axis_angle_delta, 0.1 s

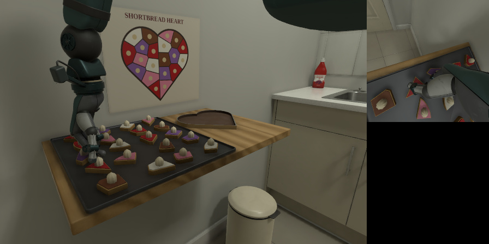R 451 232 31, -57 -21 -79, 75 27 -61, 0, tips 55 34 119, 20 43 118, 5 40 64. Base. Camera 26 406 234, 68 -68 -30, -71 -71 -1

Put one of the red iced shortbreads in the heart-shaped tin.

position: 0.0 0.0 -0.9; rotation: 0.39 -0.92 -0.02 0.1; thumb: 0.0 0.0 0.0; index: 0.0 0.0 0.0; middle: 0.0 0.0 0.0
base: 0.0 0.0 0.0
